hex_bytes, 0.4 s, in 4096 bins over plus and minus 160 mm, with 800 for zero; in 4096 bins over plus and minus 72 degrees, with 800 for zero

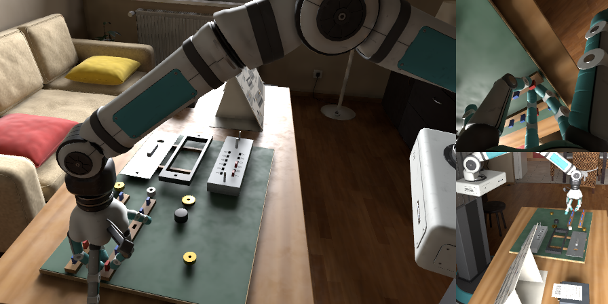R -204 550 465, 0 100 0, -98 0 21, 13, tips 0 -14 147, 113 -37 129, 8 11 147, -9 12 147, -112 -36 130. Base. Camera 591, 3 53 85, 100 -5 0

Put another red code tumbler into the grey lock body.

800800800800800800FFF8008398018008008007C57A781783D7B1808800800800800800800
